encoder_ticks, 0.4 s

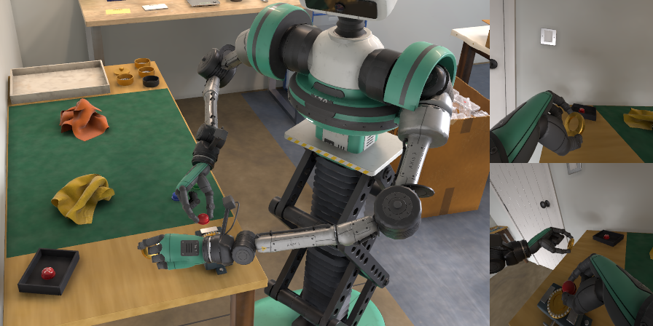R joints -17 58 -20 132 8 -31 98, 386 -134 103, 23 70 -68, 95 -30 2, 12, tips 15 28 124, 15 65 125, 7 45 63, -10 43 56, -22 42 51. L joints 52 21 -79 73 45 5 53, 549 -126 106, 8 -82 -57, -86 23 -46, 26, tips 14 -19 124, 16 -76 125, 6 -45 62, -10 -43 56, -22 -42 51. Torso joints 319. Base. Camera 1186 705 983, -64 -56 -53, -67 74 2
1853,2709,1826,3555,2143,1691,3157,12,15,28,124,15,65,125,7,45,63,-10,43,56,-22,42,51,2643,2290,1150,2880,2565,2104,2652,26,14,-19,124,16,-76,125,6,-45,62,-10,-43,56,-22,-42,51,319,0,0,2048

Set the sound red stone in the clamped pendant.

1982,2711,1689,3500,2225,1727,3052,0,16,39,122,16,55,122,7,45,64,-11,43,56,-22,42,51,2643,2291,1150,2881,2565,2104,2651,11,16,-38,120,17,-57,122,6,-45,62,-10,-42,56,-21,-41,52,320,0,0,2048
